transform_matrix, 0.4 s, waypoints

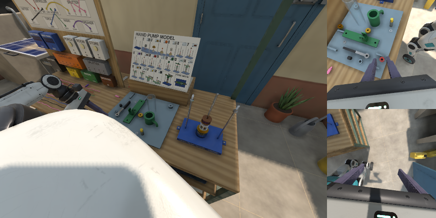R 337 -381 367, 0 0 -100, 0 -100 0, 128. L 186 564 74, 38 -33 -86, -65 -76 0, 36. Base. Head 45 46. Camera 127 57 551, 50 49 -71, 70 -71 0
right matrix: 1.000 0.000 0.001 0.337 0.000 -1.000 0.001 -0.381 0.001 -0.001 -1.000 0.367; gripper: 0.128
left matrix: 0.658 -0.648 0.384 0.186 -0.560 -0.761 -0.327 0.564 0.504 0.000 -0.864 0.074; gripper: 0.036
base: 0.000 0.000 0.000
head: 0.780 0.794

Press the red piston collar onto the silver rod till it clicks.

right matrix: 1.000 0.000 0.001 0.337 0.000 -1.000 0.001 -0.381 0.001 -0.001 -1.000 0.368
left matrix: 0.661 -0.647 0.381 0.191 -0.562 -0.762 -0.320 0.560 0.497 -0.002 -0.868 0.046
